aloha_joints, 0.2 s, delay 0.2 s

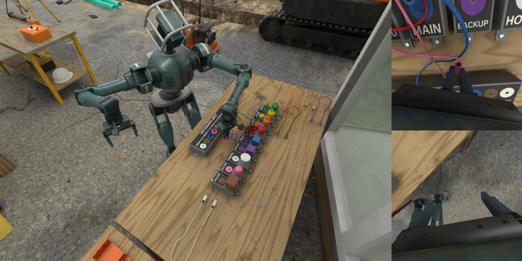R joints 132 75 -111 96 -78 108 -159, 399 -442 235, 0 0 -100, 0 -100 0, 110. L joints 93 19 -99 76 96 -83 65, 524 73 54, -3 0 -100, 15 -99 0, 13. Torso joints 371. Base. Camera 1147 -445 988, -60 31 -74, 50 86 -4
[1.626, 0.333, -1.735, 1.332, 1.684, -1.453, 1.134, 0.12, 2.305, 1.314, -1.943, 1.674, -1.354, 1.889, -2.780, 1.00, 0.371, 0.000, 0.000, 0.000]

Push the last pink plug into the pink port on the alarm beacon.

[1.807, 0.324, -1.694, 1.499, 1.583, -1.457, 1.263, 0.00, 2.302, 1.315, -1.945, 1.674, -1.356, 1.886, -2.782, 1.00, 0.372, 0.000, 0.000, 0.000]
